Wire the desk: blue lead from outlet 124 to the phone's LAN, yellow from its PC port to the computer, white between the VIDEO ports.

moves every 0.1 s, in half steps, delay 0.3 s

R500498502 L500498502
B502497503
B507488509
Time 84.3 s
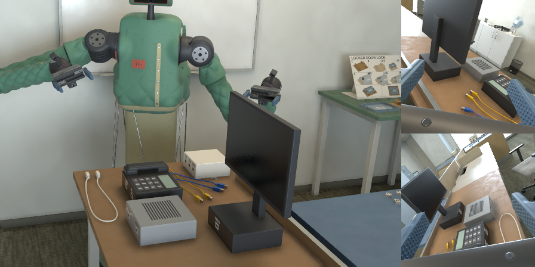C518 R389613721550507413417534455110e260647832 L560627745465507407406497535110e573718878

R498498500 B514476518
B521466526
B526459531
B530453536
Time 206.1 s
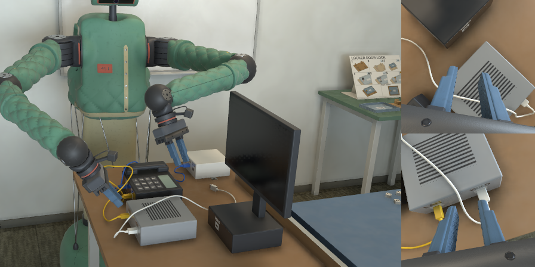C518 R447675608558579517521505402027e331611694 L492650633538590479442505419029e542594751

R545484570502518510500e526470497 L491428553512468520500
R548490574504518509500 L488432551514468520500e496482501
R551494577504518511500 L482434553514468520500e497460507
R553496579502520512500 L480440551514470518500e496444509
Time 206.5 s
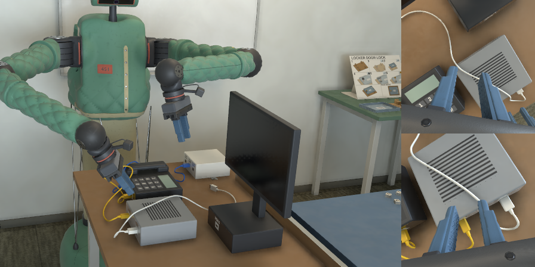C518 R454671620553584511507508401027e327601694 L492634644525597492460503408029e547588756

R555494580502520512500 L478442550514470518500e493450506
R556502584502520512500 L475446548516468517500e491458504
R561506587502520512500 L475450546518468517500e490468500
R558506584502520512500 L474456542517470515500
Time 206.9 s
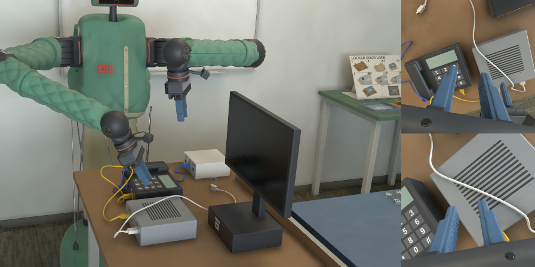C518 R466670636548588505491510401027e331590694 L489620655511599506482508402029e549578760

R559510586502522512500 L471466539517470515500e491486496
R561512585502522512500 L470472535519470514500e489480498
R561514589502522512500 L470474535519470512500e491492494
R557516586502524512500 L472482530519472512500e490498490
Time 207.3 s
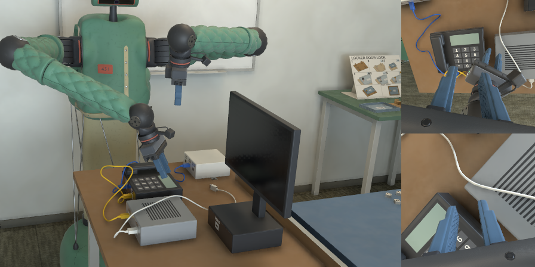C518 R479672655540592500475511404027e344579696 L484610665496598519504520402029e550570764

R557520586502524512500 L473490526521472512500e488490492
R556520582500524512500 L475498519523472512500e487500486
R554522581500524512500 L475506515523472512500e490514484
R552526581500524512500 L477518509525472511500e487508484
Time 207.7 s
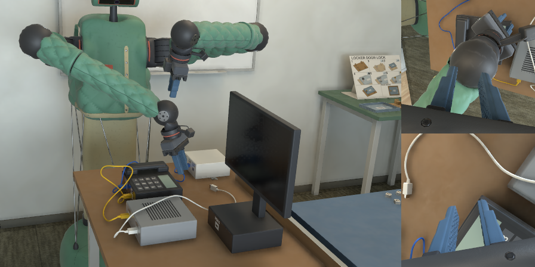C518 R493676674531595496458510410027e363569699 L478605672481593531523535409029e551565766

R549528578501526514500e606508537 L482526504524472509500e485512479
R543526571500526512500e599512537 L485532499524474507500e487530476
R535522558500522510500e579526527 L491536494522478508500e486534472
R523518542500516508500e549544508 L493534493518484507500e483520475
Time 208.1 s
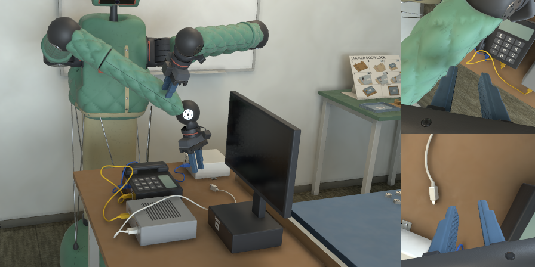C518 R506682691521597492441506419027e385563706 L474607676466585541537552423029e550563766

R512512528501512506500e528550498 L493524493511490504500e481510477
R504504518e515542495 L493512497506494501500e484508481
R499498506500502500500e509530496
Re507526496 L498496502
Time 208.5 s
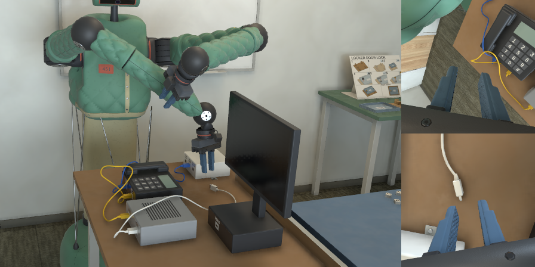C518 R515687703511599489428500430027e401564712 L472615674454575548546566440029e549566764

R498496502
hold
hold
hold
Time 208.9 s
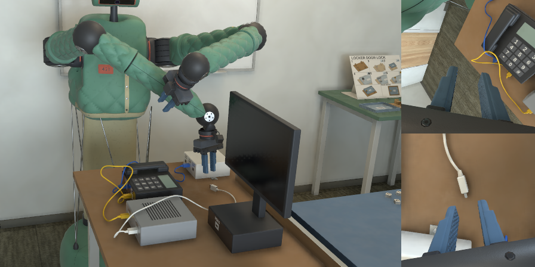C518 R515688705509599489426500433027e402566712 L472617674453573549547568443029e548565764

R498498498 L494498501
L494498501
L494496501
R498496500
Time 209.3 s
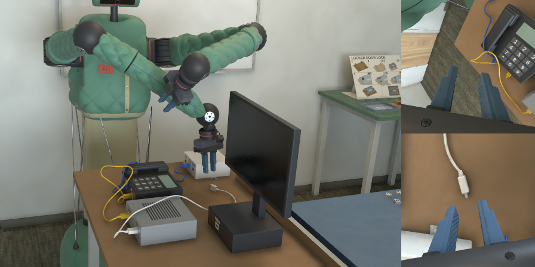C518 R516688705509599490426500433027e402566712 L472617674453573549547568443029e548565764

hold
R498498502
R500510502
R504526501500498500500
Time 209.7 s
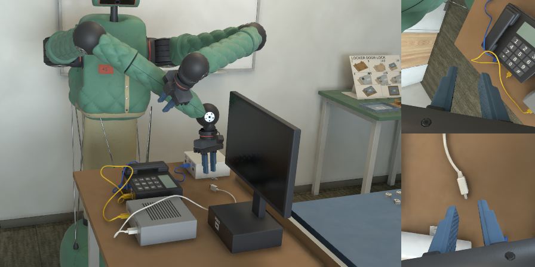C518 R516688705509599490426500433027e402567712 L471617673453573549547568443029e548565763

R506538501
R506546499498498500500e512570489
R504542499498498498500e502584481
R502534500500498498500
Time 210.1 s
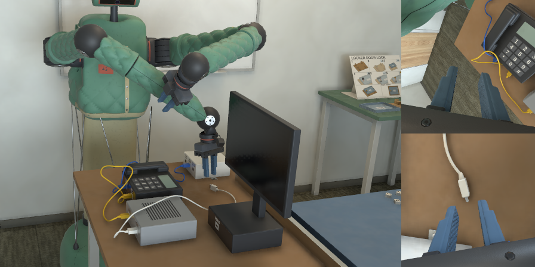C518 R517693705509599490427500432027e403569712 L471617673453574549547568443029e548565763

R500520498
R500512500
hold
R498498502
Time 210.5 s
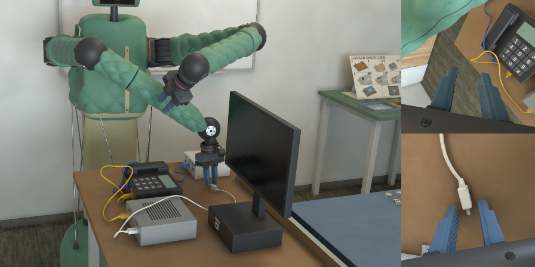C518 R518702704510599490428500431027e404580709 L471617673453573549547568443029e548565763

R498496500500500500473
hold
hold
hold
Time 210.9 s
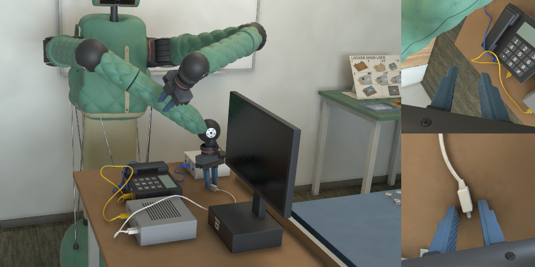C518 R518703704510599489428500431027e404582709 L471617674453574549547568443029e548565763

hold
hold
hold
hold
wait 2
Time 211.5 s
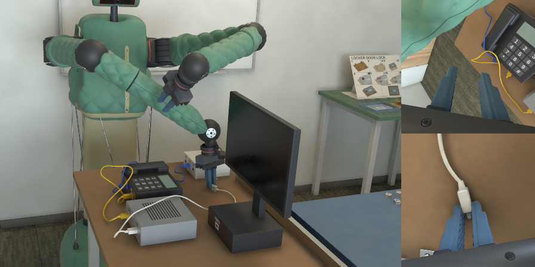C518 R518703704510599490428500431011e404582709 L471617673453573549547568443029e548565763

R499496504
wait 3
R498484502497502496500
R501470504497506495500 L498498502500498500500
R499446506496512491500 L498498502498496500500
R495428507495516485500 L499496504498494500500
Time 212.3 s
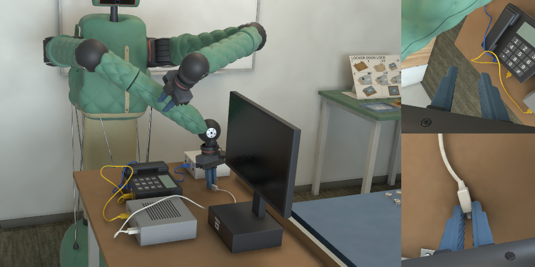C518 R518703704510599490428500431011e404582710 L471617673453573549547568443029e548565763

R484414501494520481500 L499496504500494500500
R469410496496524478500 L499496504500494500500
R452412487495526476500 L498498502500492500500
R441416482493526477500e432432498 L498498502498492500500
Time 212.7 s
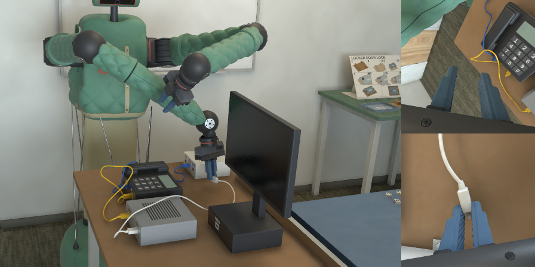C518 R518693705516598485422503437011e401572710 L472617674451574547548567444029e549565764

R432422477493526477500e428438499 L498498502498492500500
R430426476495524476500e419452494 L501496504500492500500
R427434472496524478500e414466491 L501498504500492500500
R422434469495524476500e408474490 L500498502500492500500
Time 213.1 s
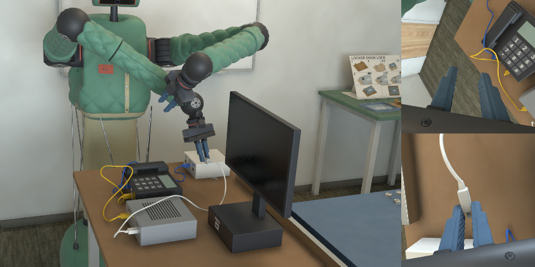C518 R509675702529593476413515453011e387554710 L472617674449574544551567446029e551565766

R422436469495522476500e401486488 L498496502500494500500
R420434468495524475500e395496487 L498496502498494500500
R426436470495524475500e397508487 L498498502498492500500
R431434471495522475500e397518487 L501498504500492500500
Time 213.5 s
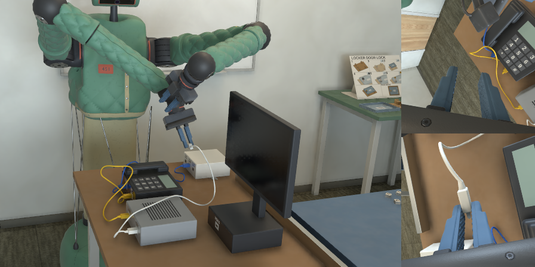C518 R493660696539585466410529468011e366541710 L473617674446574541554567450029e553565768

R437434474495522475500e404522489 L503496504500492500500
R446436476495522475500e416526491 L501496504500494502500
R459442482495518476500e433528493 L501498504500494502500
R473450487496514480500e452524494
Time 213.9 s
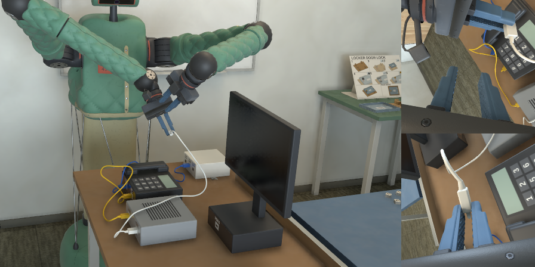C518 R477645689548575455413546483011e341540709 L473618674444574537557567452029e555565770

R484464491497510484500e472520494 L500496502500496500500
R489474496498506490500e487516495 L498496502
R494488501499504496500
R496494501
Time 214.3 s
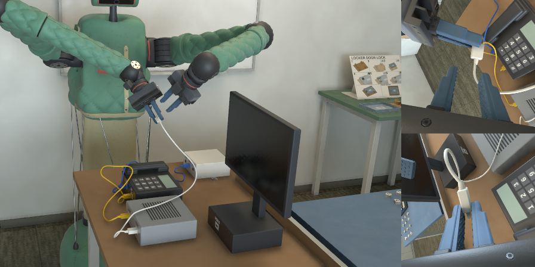C518 R468633685553565445420560492011e324543709 L473618675441573535558568455029e557565772

R498496500
hold
hold
hold
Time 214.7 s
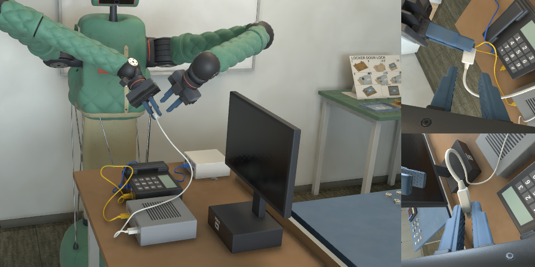C518 R467630684554562443423563495011e322544709 L474618675441573534558568456029e557565772

hold
L498496502
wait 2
L496496503
hold
L491502506
L484514510
L474526514
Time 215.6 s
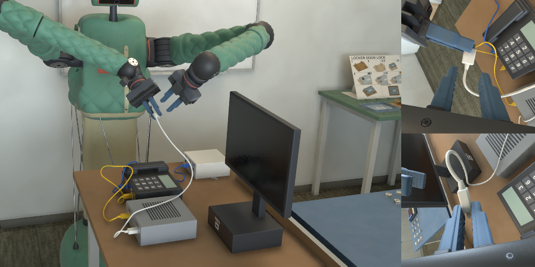C518 R467630684554562443423563495011e322544709 L474617675441573534558568456029e557565772

L466532515
L467532517
L473528516
L480518512
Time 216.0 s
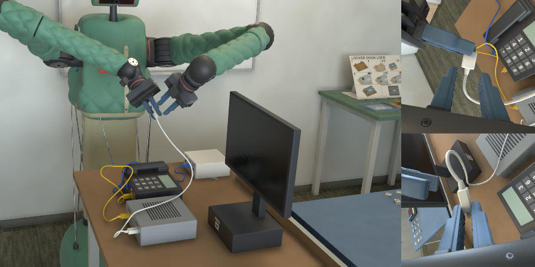C518 R467630684554562443423563495011e322544709 L470622677441573534558568455029e558566772

L486510509
L491504506
hold
hold
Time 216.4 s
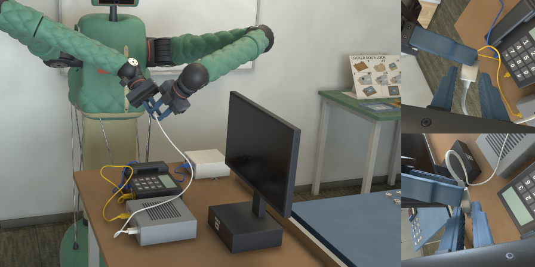C518 R467630684554562443423563495011e322544709 L465628680441573534558568456029e558568772

L498496500500500498471
hold
hold
hold
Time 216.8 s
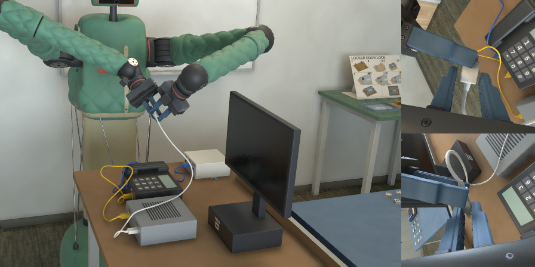C518 R467630684554562443423563495011e322544709 L465628680441573534558568456029e558569772

hold
hold
R498496502500500500518
hold
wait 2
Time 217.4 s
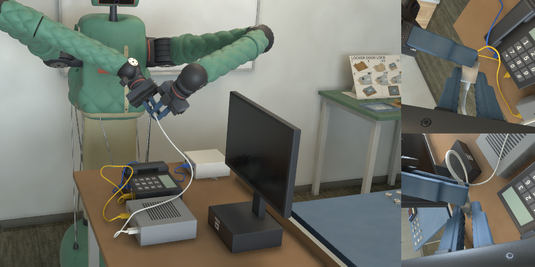C518 R467630684554562443422563495011e322544709 L465628680441574534559568455019e558568771

R493494506
R486486511
R476474523e483492508
R466462534e470482514
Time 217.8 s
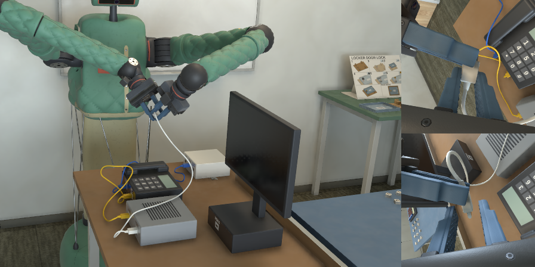C518 R467630684554562443422563495029e322544709 L465628680441574534559568455019e558568771

R470464531e476484513 L503502485496504499500
R486480513e493496504 L513516452491514496500
R500494500500500500500e507506494 L519530425486522493500
R505498493e509508494 L521538406483528489500
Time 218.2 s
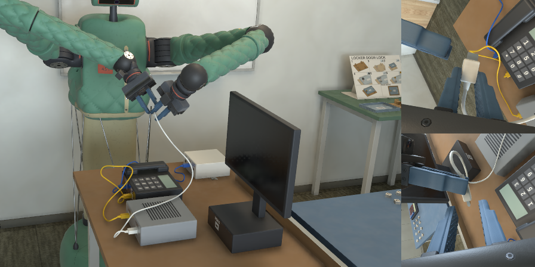C518 R462624690554562443423563494029e317541712 L465628679442574534559567455019e558568771

R503496493e507506494 L519538402481530488500
R501492496e507506494 L513538407481532486500
R502488498e509506494 L511536414480532484500
R504490499e509508494 L506538419480530484500
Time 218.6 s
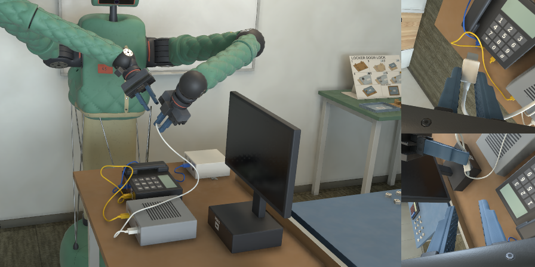C518 R462623689554562443422563495029e316539713 L469635662452580536552559439019e548572761

R505492497e511508494 L503538424482528481500
R507494494e511508494 L501540426483528479500
R505496495e511506494 L500542431483526477500
Re507510493 L500544439482526473500
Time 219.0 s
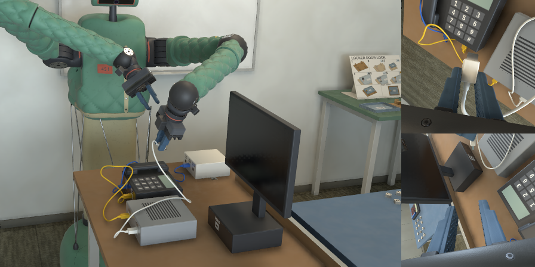C518 R463622688554562443423563494029e317538713 L472644643469589533541544421019e530576747

L505544446484524471500
R499496504 L513544452485518468500
L530548457487512466500
L548548464488508464500
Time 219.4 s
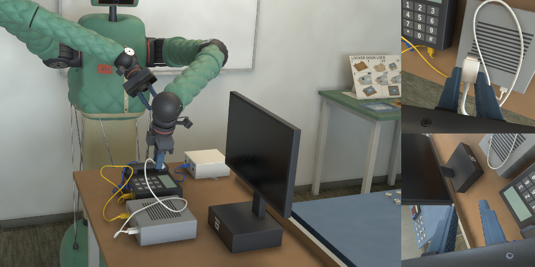C518 R463621687554562443423563494029e317538713 L472654628491596527531528409019e512580736

L567548468490502463500
L584546470492496463500
L589542475493494467500e435592475
Re505510493 L584534483494494473500e439600480
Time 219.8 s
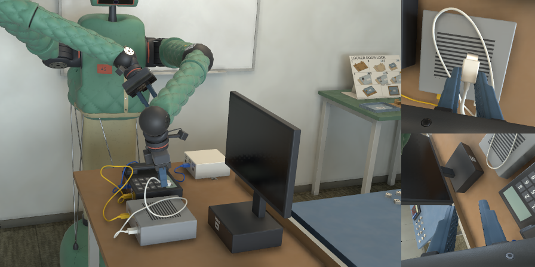C518 R463621687554562443423563494029e317538713 L479665618517597518528513405019e499584731

Re505510493 L566524492496494480500e439596482
L545512499497496486500e441584484
Re507510493 L527504505498498492500e445566489
L515504511
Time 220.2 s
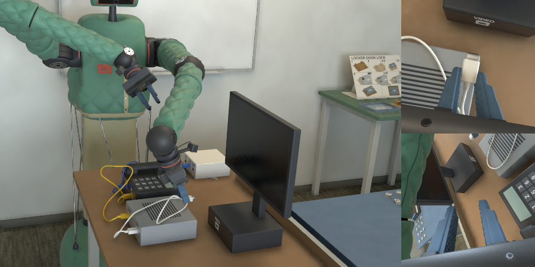C518 R463621687554562443423563494029e317538713 L497674611537592516534503406019e491595728

hold
hold
hold
hold
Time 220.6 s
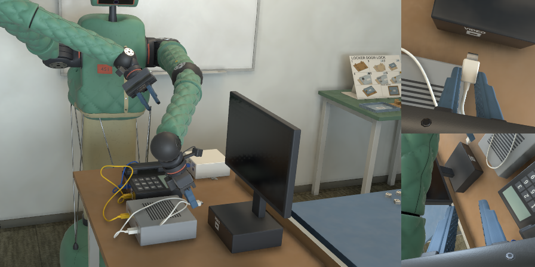C518 R463621687554562443423563494029e317538713 L502676610541590516536500407019e490601727

hold
R505498503
R505498505
hold
R503498504
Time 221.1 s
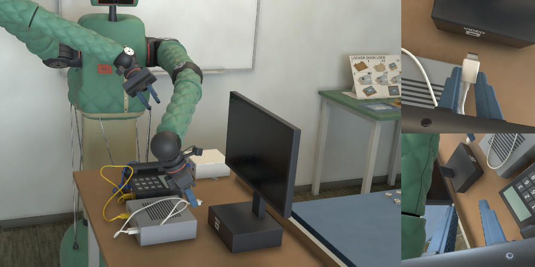C518 R463621687554562443423563494029e317538713 L502676610541590516536500407019e490601727

hold
hold
L508508511
L519520514
L531540520
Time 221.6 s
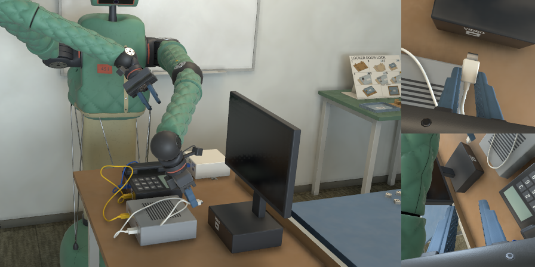C518 R464621687554562443423563494029e318538713 L502676610541590516536500407019e490601727

L539556522
L535562521
L528556519500500498500
L520546516
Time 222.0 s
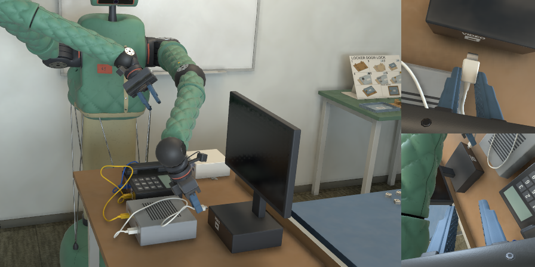C518 R464621687554562443423563494029e318538713 L506683612541590516536500407019e493603728

L513534514
L509524512
L504516511
L504504509
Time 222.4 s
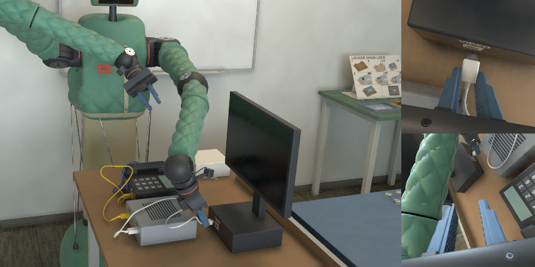C518 R464621687554562443423563494029e318538713 L512695614541590516536500407019e495610729

L502498510
hold
hold
hold
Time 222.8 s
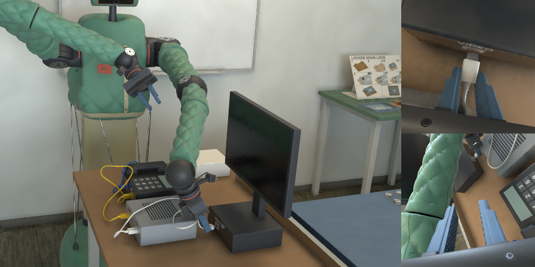C518 R464622687554562443423563494029e318538713 L513698614541590516536500407019e494613729

hold
L502494510
hold
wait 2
L502494510
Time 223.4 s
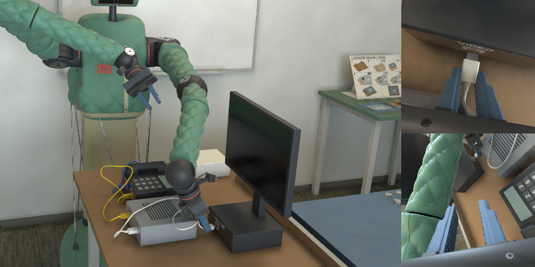C518 R464621687554562443423563494029e318538713 L513698614541590516536500407019e495613729

L504494509
L508494511
L509496512
L509496512
L511496512
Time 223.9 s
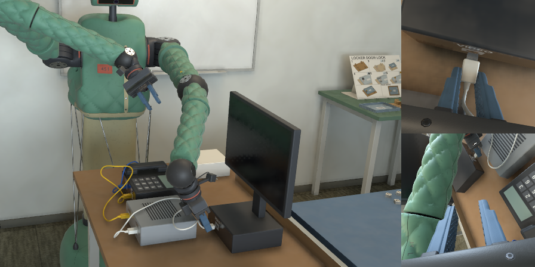C518 R464621687554562443423563494029e318538713 L514698614541590516536500407019e495613729

L511496512
L513496512
hold
hold
